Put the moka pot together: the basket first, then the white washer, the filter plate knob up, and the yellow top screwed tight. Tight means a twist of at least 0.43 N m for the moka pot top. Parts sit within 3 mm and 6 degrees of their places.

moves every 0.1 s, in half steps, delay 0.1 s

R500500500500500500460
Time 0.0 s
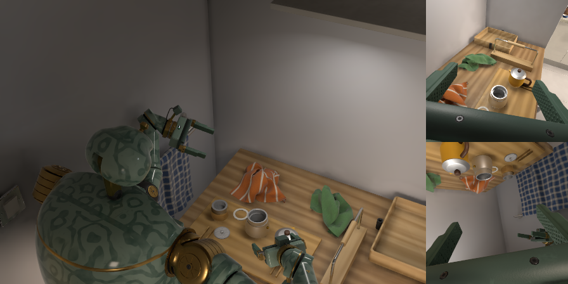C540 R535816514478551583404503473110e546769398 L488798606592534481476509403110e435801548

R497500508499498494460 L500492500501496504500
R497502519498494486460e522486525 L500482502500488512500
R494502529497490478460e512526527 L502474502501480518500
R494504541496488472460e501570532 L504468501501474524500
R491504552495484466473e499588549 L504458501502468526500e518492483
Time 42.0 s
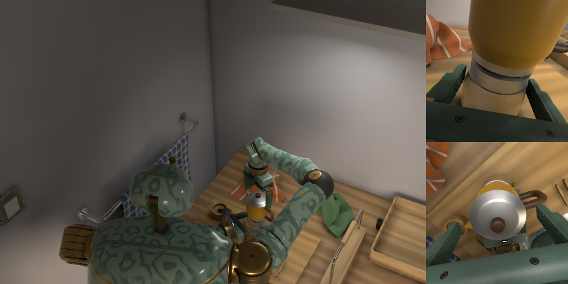C540 R528846589499600501562501422110e567778530 L530878589585518550551501414087e417856534

R500498498498386500500
R500502500500396500500
R500524500500428500500
R500550498500464500500
R500562498500488500500
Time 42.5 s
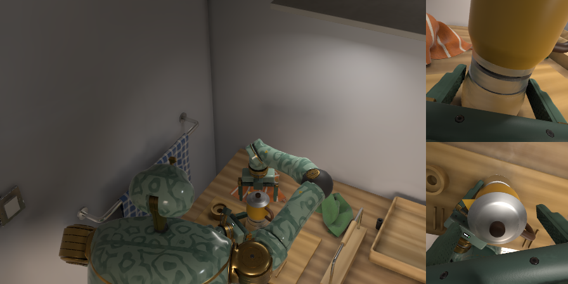C540 R527850589499600500600501495110e567777530 L530878589585518550551501414087e417856534

R500560498
R502538500500498500500
R500516500500494500469
R500504500
R500502498
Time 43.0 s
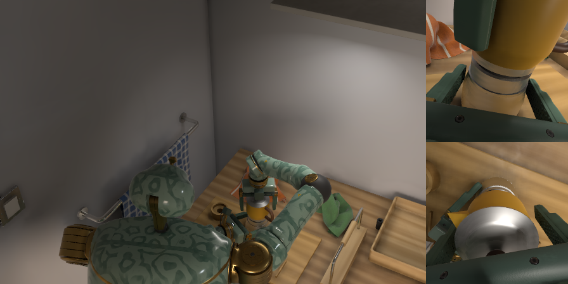C540 R528861589499600500600501500089e566783532 L530878589585518550551501414087e417856534

hold
hold
R500502500500500500493
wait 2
R500502500500544500500
R500502500500588500500
R500502500500606500500
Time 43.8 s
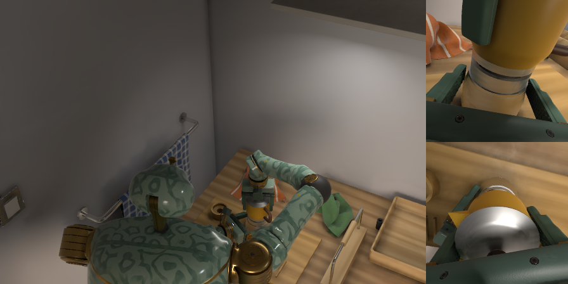C540 R527861589499600500598501479085e566784532 L530878589585518550551501414087e417856534

R500502500500608500500
R500502500500608500500
R500502500500608498500
R498502500500608498500
R498502500500608500500
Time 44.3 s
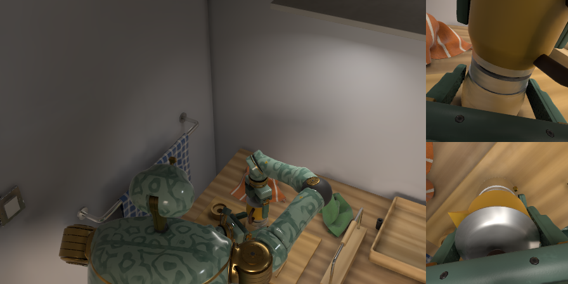C540 R528861589499600500537500407085e567786532 L530878589585518550551500414087e417856534

R498502500500610500500
R498502500500610500500
R498502500500608500500
R498502500500608500500
R498502500500608500500
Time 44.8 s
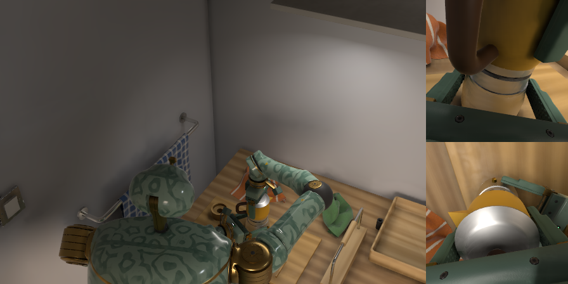C540 R528861589499600500442499418085e568789531 L530878589585518550551501414087e417856534

R498502502502610500500
R498502502502608500500
R498502502502608500500
R498502502500608500500e500508500
R498502502500610498500
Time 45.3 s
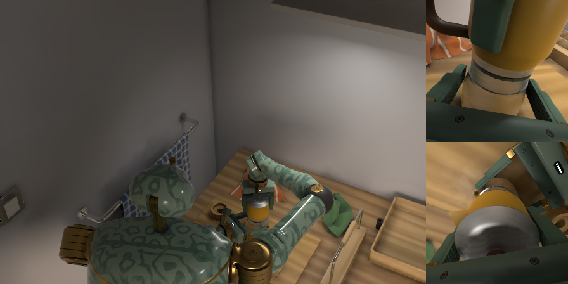C540 R528861589499600500400499504085e569793530 L530878589585518550551501414087e417856534

R498504502500608498500
R500504502502608498500
R500504502502610498500
R500504500500610498500
R500504500500610500500
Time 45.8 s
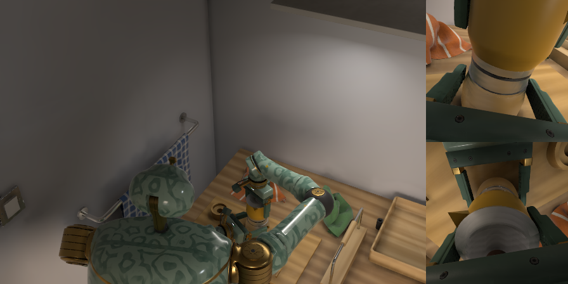C540 R528861589499600501449499586085e569796530 L530878589585518550551501414087e417856534

R500504500500608500500
R498504500498608500500
R498504500498608500500
R498504500500608500500
R498504500500608500500
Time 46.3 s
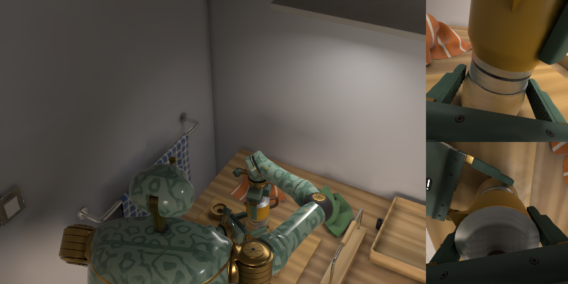C540 R528861589499600501535500594085e569801530 L530878589585518550551501414087e417856534

R498504500500610500500
R498504500500604502500
R498502498500570502500
R498502498500532500525
R498502498500512500500
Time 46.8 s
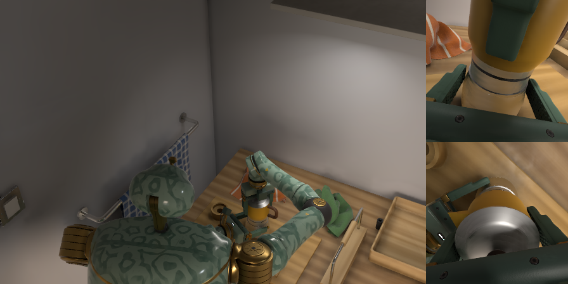C540 R528861589499600500595500531085e568806529 L530878589585518550551501414087e417856534

R498500500
R500496500
R500496500500492502500
R500498500500458500500
R502498500500420500500
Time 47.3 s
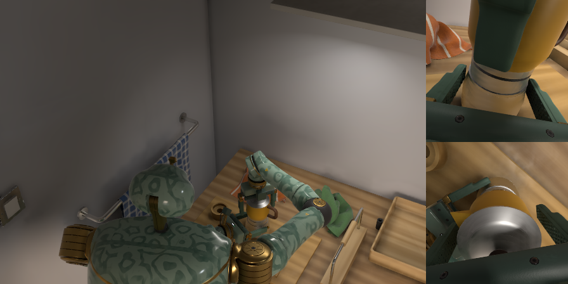C540 R527861589499600501594501534110e568806529 L530878589585518550551501414087e417856534

R500498500500400500500
R500500500500396500500
R500500498498396500500
R500498498498404500500
R500500500500434500500
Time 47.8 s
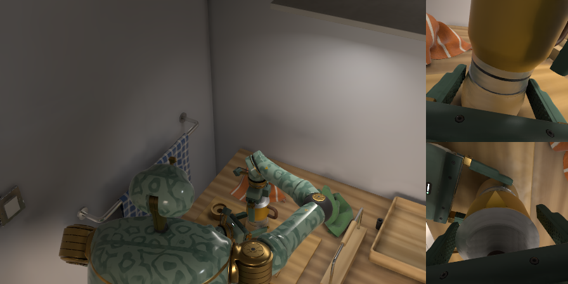C540 R527861589499600500531500595110e569801530 L530878589585518550551501414087e417856534

R500500500500470500469
hold
R500500500
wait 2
R500500500500500502493
R500500500500500502504
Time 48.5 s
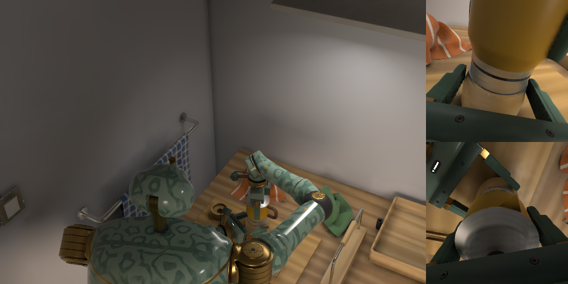C540 R527861589499600500510500599084e569800530 L530878589585518550551501414087e417856534

hold
hold
R500502500502542500500
R500502500502584498500
R500502500500600498500
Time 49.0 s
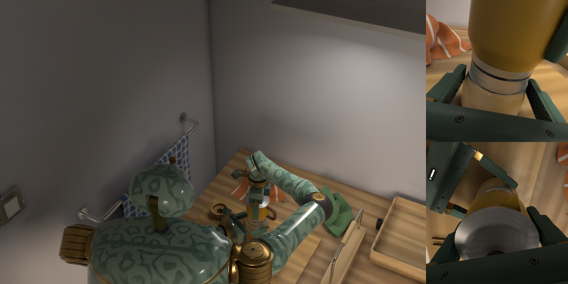C540 R527861589499600500530500595084e569801530 L530878589585518550551501414087e417856534

R500502500500596500500
R500502500502578500500
R500502498502554500500
R500502498500528500500
R500500498500514500500
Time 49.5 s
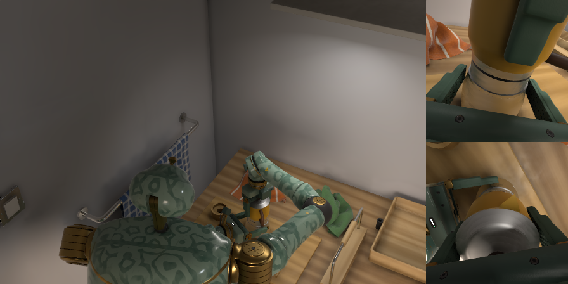C540 R528861589499600501583500556084e569805529 L530878589586518549549500413087e417855535

hold
hold
R498500500500508500500
R498500500500510500500
R500500500500512500500
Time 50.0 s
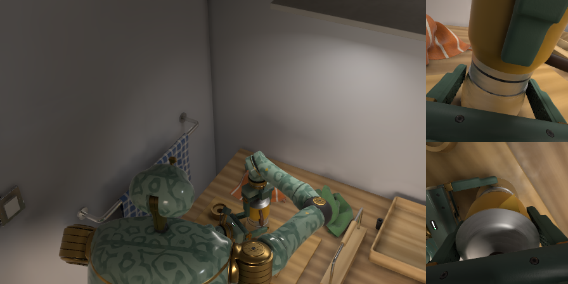C540 R528861589499600500584500554084e569805529 L530878589586518548549500413086e417855535

R500500500500514500500
R500500500500512500500
hold
hold
hold
hold
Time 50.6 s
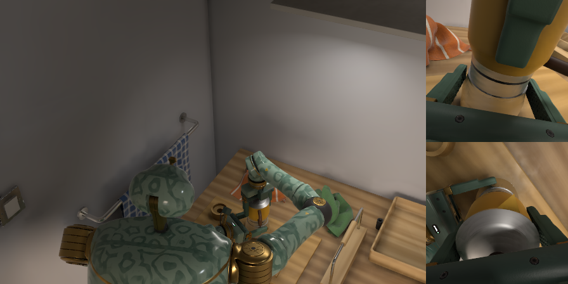C540 R528861589499600500587501549084e568805529 L530877589585518549550500413085e417855535

R500500500500512500500
R500500500500520500500
R500500500500522500500
R500500500500518500500
R500500500500514500500
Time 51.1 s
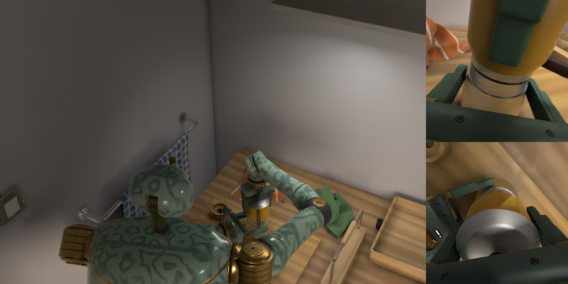C540 R527861589499600500592501540084e568806529 L530877589586517548549501413085e417855535

hold
hold
hold
R500500500500504500526 L497508505498496502526
R500498500
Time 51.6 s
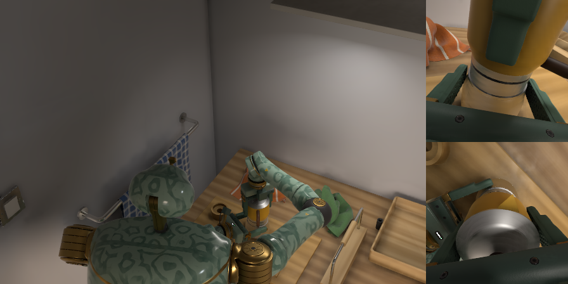C540 R527861589499600501593501538085e568806529 L530877588586517548549501413084e417855535

L498506500
R500492500 L497498496
R500478498 L491496493
R500462500 L482498488
R500440500 L471498482
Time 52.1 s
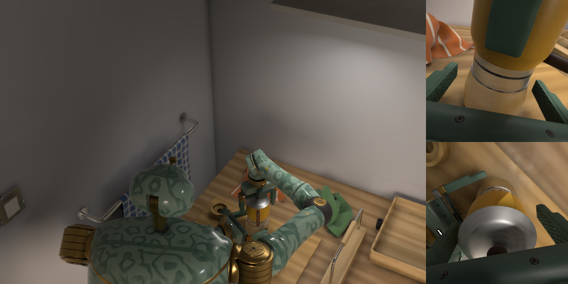C540 R528858589499600501593501536110e569805529 L528878588585519549550501414110e416856535

R500420498 L463496479
R507414491506500499500 L456496476
R519418481516500496500 L454498472
R537430464525502492500 L456496472
R548440453535500491500 L456496474500500500500
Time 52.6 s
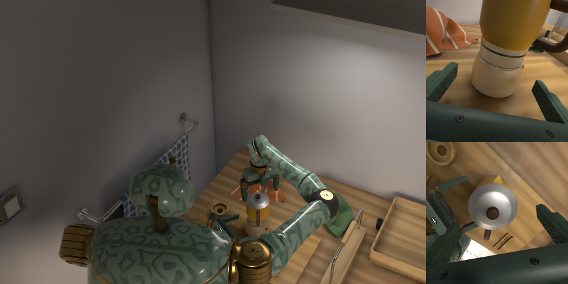C540 R531838587501600509593496536110e572795527 L518878582585519550550501414110e404859534

R549450450537500491500 L460498475
R544456455533500491500 L465496479
R534466467523500493500 L473498484
R521480479516500496500 L482500488
R511490490508500497500 L491500495
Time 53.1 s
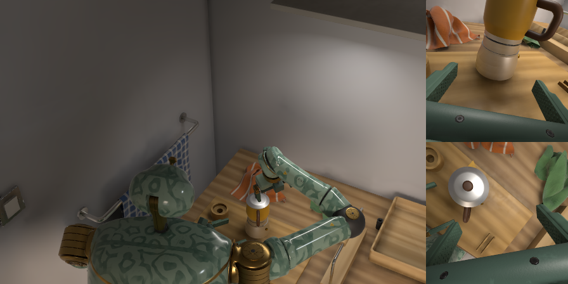C540 R542827576509593536592479532110e587792507 L509877576585519550550501414110e392860531

L498498498
hold
hold
hold
hold
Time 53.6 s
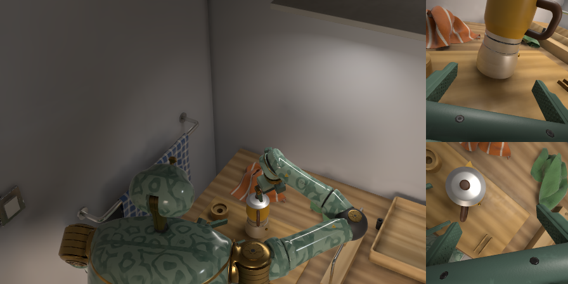C540 R543826575510592538592477532110e588792505 L508877576585519550550501414110e391861531

hold
hold
hold
hold
hold
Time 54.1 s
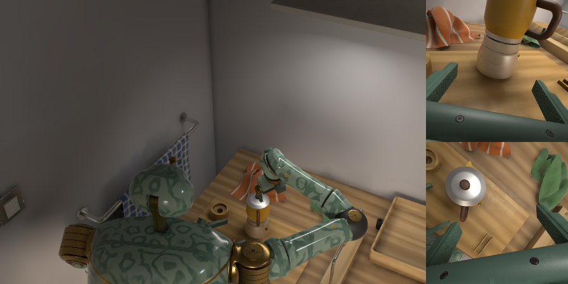C540 R543826575510592538592477532110e588792505 L508877576585519550550501414110e391861531

done
